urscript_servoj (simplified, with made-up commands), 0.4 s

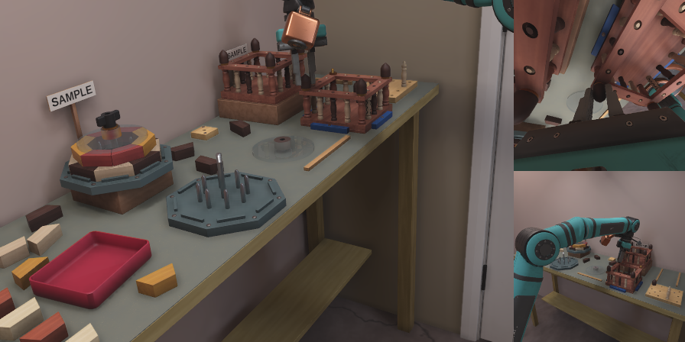R joints -3 21 72 9 98 -143, 825 73 971, -20 14 -97, -55 -84 0, 22. Camera -127 950 1324, 73 -55 -41, -63 -77 -9
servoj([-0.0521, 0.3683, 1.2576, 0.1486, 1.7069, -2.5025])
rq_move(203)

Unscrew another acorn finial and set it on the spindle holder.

servoj([-0.0260, 0.3111, 1.3395, 0.2346, 1.5583, -1.8777])
rq_move(168)
